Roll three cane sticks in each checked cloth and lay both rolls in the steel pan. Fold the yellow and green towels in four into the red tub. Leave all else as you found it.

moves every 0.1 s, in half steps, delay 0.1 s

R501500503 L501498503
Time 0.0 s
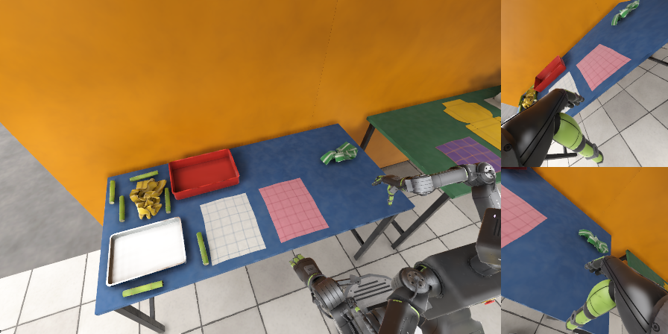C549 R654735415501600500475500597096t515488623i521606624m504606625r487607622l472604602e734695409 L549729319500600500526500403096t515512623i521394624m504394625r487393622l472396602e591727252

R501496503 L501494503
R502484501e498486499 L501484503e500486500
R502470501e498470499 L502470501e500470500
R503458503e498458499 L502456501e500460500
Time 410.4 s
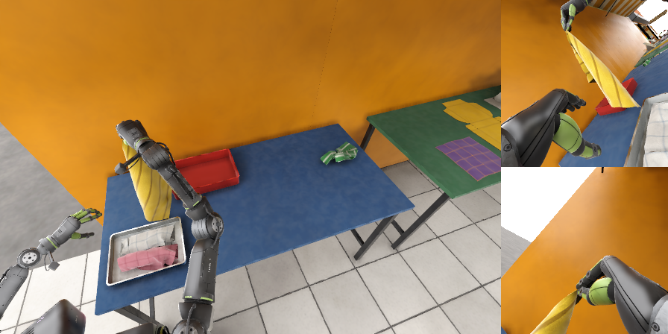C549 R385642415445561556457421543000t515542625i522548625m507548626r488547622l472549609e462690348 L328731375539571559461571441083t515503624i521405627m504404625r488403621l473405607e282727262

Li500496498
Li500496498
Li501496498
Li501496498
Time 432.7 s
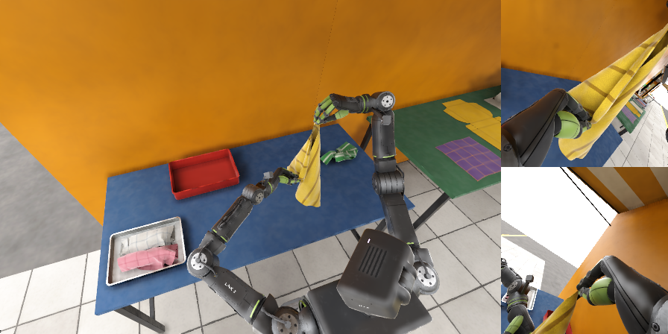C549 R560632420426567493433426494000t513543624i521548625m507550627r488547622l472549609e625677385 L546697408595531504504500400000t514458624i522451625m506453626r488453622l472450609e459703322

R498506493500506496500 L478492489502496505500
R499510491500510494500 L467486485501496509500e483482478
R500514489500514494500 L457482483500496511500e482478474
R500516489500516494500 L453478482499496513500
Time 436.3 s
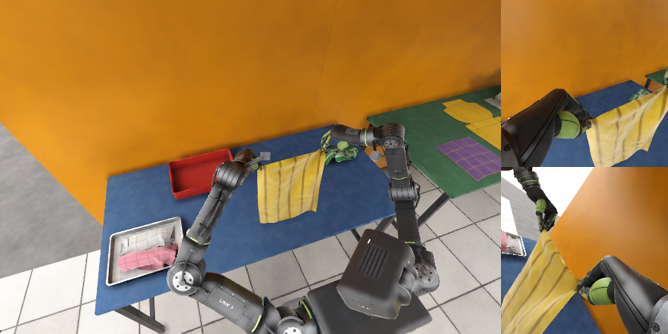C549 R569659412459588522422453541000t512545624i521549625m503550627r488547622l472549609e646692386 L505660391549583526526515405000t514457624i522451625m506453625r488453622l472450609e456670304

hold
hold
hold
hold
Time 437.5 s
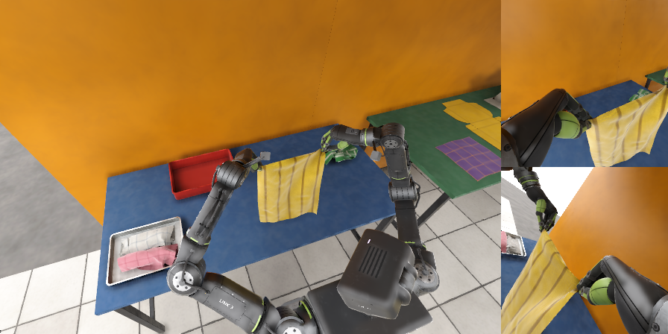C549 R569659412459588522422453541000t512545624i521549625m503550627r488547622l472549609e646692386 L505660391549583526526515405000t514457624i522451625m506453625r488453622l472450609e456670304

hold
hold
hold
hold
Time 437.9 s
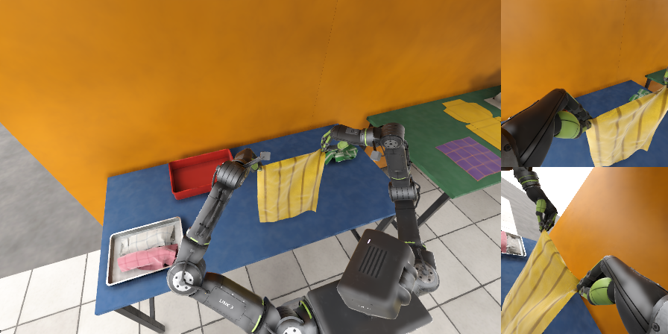C549 R569659412459588522422453541000t512545624i521549625m503550627r488547622l472549609e646692386 L505660391549583526526515405000t514457624i522451625m506453625r488453622l472450609e456670304

hold
hold
R504504489 L504504489501500503500
R508512480500502500500 L510512480502500505500
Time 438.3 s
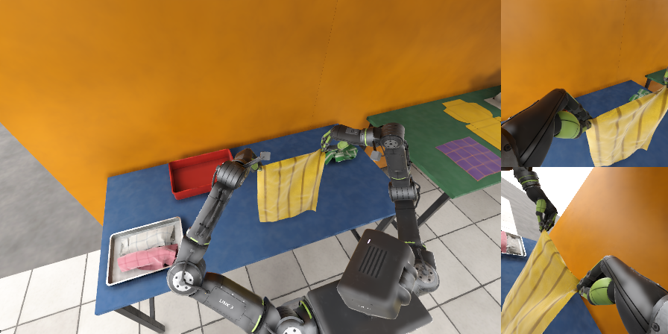C549 R569660411459588522422453541000t512545624i521549625m503550627r488547622l472549609e646692386 L505660390548584526526515405000t514457624i522451625m506453625r488453622l472450609e455670303

R511524472500506500500 L513524473502500507500
R512534470500508500500 L515534472503498510500
R507542481498508499500 L512542481502498511500
R502546494498508499500 L504546495502498511500e492510488
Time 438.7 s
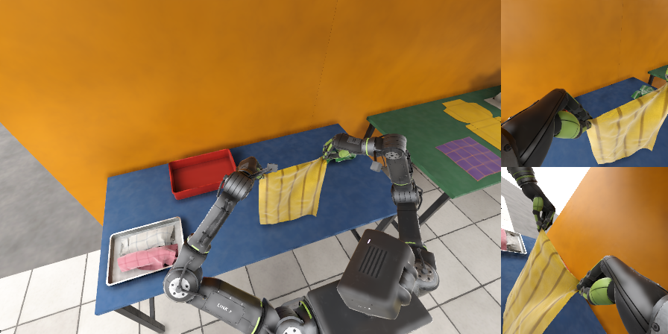C549 R571666406460588524424453544000t512545624i521549625m503550627r488547622l472549609e650696385 L508666386543586528526519405000t514457624i522451625m506453625r488453622l472450609e453672300

R498548506498506499500 L500548506503498510500e493512491
R495548513498506499500 L498548512503500510500e494514498
R496548516499506497500 L497546514503500510500
R495546517501506498500 L496544516503500508500
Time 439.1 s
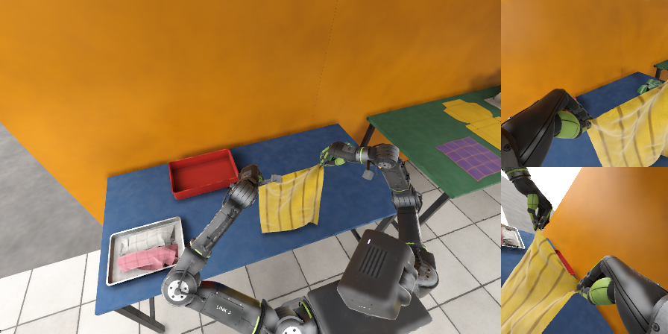C549 R570677408461589524426454549000t512545624i521549625m503550627r488547622l472549609e653703384 L507677388536588530525522406000t514457624i522451625m506453625r488453622l472451609e452675298

R494544521500506500500 L494542521502500507500
R490540526498504499500 L492540525502500507500
R490538531499504497500 L493538529504500506500
R490536531500504500500 L490536531504498506500
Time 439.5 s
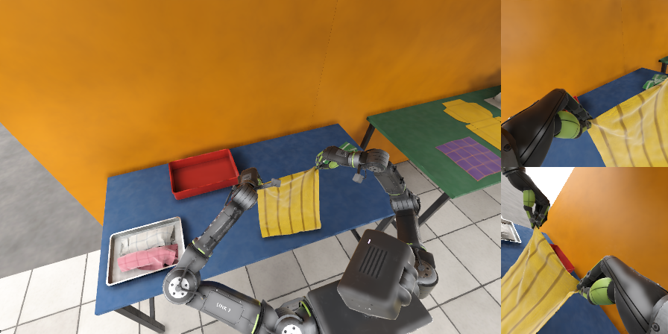C549 R568686414463590525427456552000t512545624i521549625m503550627r488547622l472549609e654709383 L505687393531590532524525406000t514457624i522451625m506453625r488453622l472451609e451679300

R490536532500504500500 L490534531504498506500
R490534532500504500500 L492532531504500506500
R490534532500504500500 L491534533502500507500
R490534532500504500500 L491534533503500508500e506504517
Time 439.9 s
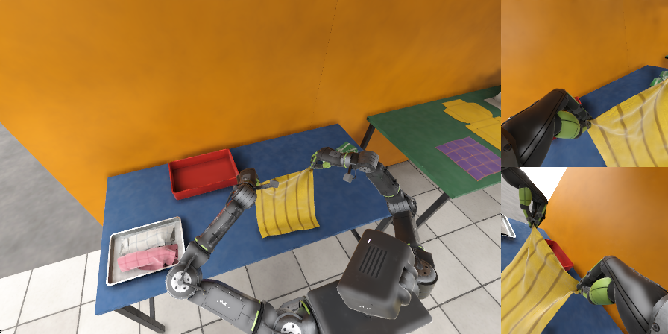C549 R566695421464590526428456554000t513546623i521550626m503551628r488547622l472549609e653714383 L503695401527590534524528407000t514457624i522451625m506453625r488453622l472451609e451682303

R490534532500504500500 L490534531504500506500e505506515
R490534532500504500500 L490532531504500506500
R490534532500504500500 L490534532504498506500
R489534534500504500500 L490534532505498504500
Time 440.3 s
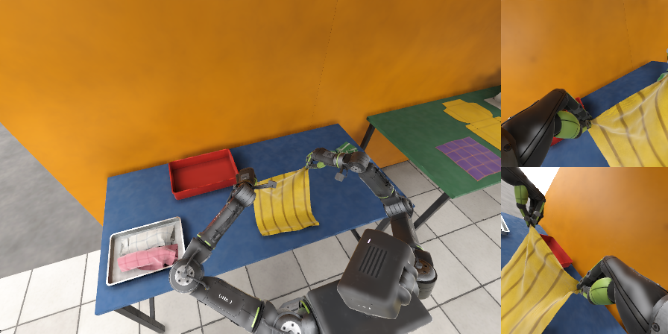C549 R563703429465590526429456556000t513546623i521550626m503551628r488547622l472549609e652718383 L500703409522591536522531408000t514457624i522451625m506453625r488453622l472451609e452684307

R489534534500504500500 L490534532503498503500
R489532534502504501500 L491532533504500506500
R489532534503504499500 L491532533504500506500
R490534532500504500500 L491530533504498506500
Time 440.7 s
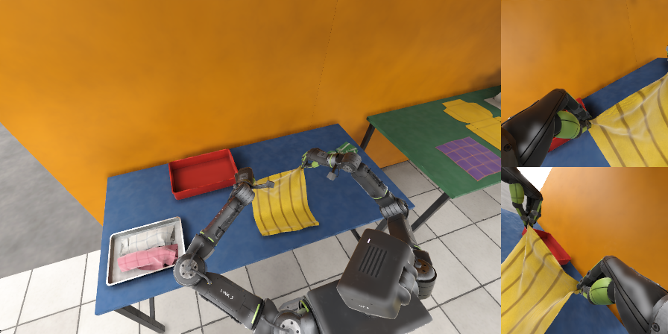C549 R561711437466590528431456558000t513546623i521550626m503551628r488547622l472549609e649722383 L498711417519590539522534409000t514457624i522451625m506453625r488453622l472451609e453688311

R489532534500504500500 L491530535504498506500
R488530536502504501500 L489532534
R488530536502504501500 L489530534505500504500
R489532534500504500500e484504502 L488530536504500506500e514512525
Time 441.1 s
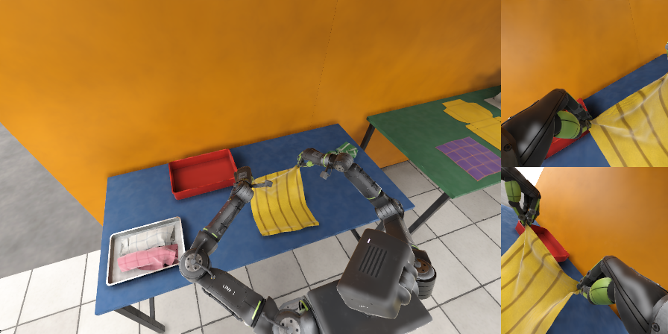C549 R558719447467590529433456559000t513547623i521550626m503551628r488547622l472549609e644725383 L495719426515590541522538410000t514457624i522451625m506453625r488453622l472450609e456692317

R486530535500504500500 L490528537504498506500e516510525
R488526536500504500500 L491526535504498506500
R490524531500504500500 L492526531
R492520527 L492520527503500503500
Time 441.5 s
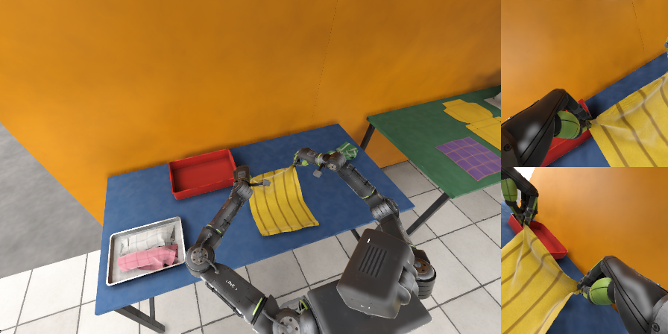C549 R555726455468590529434457562000t513547623i521550626m503551628r488547622l472549609e640725384 L492726434511590543521540411000t514457624i522451625m506453625r488453622l472451609e459695322

R495514519502502501500 L495514519503500503500
R495508513 L498506512503500503500
R498504506 L500502504
R500500500500502500500
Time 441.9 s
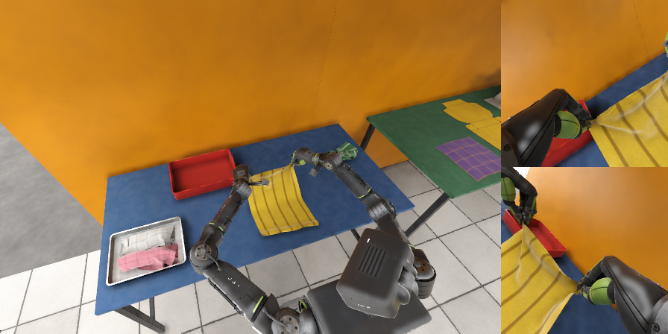C549 R554728458468590530435456562000t513547623i521550626m503551628r488547622l472549609e638726384 L491729438510589544520542411000t514457624i522451625m506453625r488453622l472451609e461697324

hold
hold
hold
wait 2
R499496497
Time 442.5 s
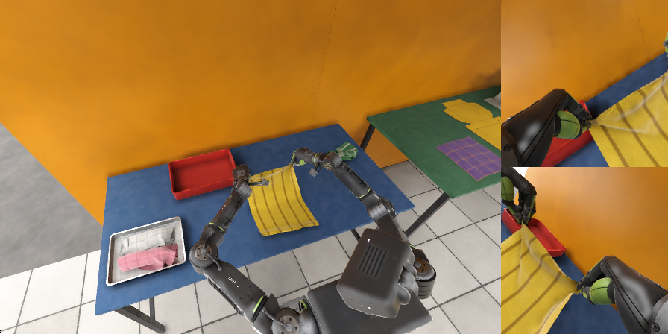C549 R554728458468590530435456562000t513547623i521550626m503551628r488547622l472549609e637726384 L491729438510589544520542411000t514457624i522451625m506453625r488453622l472451609e461697324

hold
hold
hold
R501498503503502503500 L499498504502498501500
R498500510505502504500 L498500510506498502500
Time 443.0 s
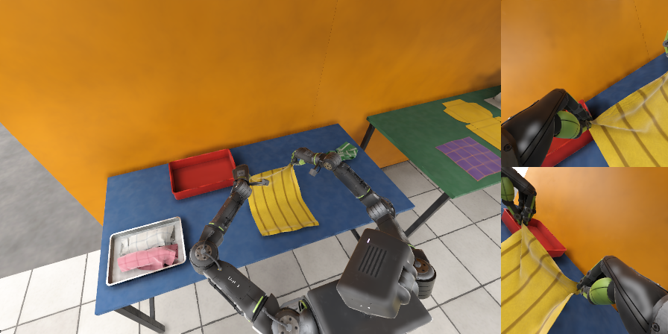C549 R553728458468590530435456562000t513547623i521550626m503551628r488547622l472549609e637726384 L491729438509589544520542411000t514457624i522451625m506453625r488453622l472451609e461697324

R497504518507504505500 L497502518509500505500
R495504524508504507500 L497504525510500506500
R497504525508506507500 L497504525513498505500
R497504525510506508500 L495504524513498505500
